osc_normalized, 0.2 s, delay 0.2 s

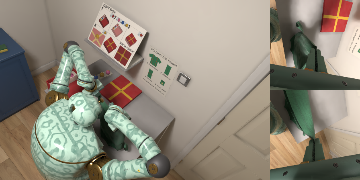R 316 -110 1133, 40 1 -92, 92 2 40, 3. L 310 137 1131, 40 1 -92, 92 2 40, 3. Base. Camera -83 -467 2097, 49 42 -77, 78 -60 16

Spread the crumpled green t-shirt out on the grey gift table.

[0.033, -0.008, -0.037, 0.002, 0.011, 0.001, 0.95, 0.036, -0.002, -0.037, 0.002, 0.010, 0.001, 0.95, 0.000, 0.000, 0.000]
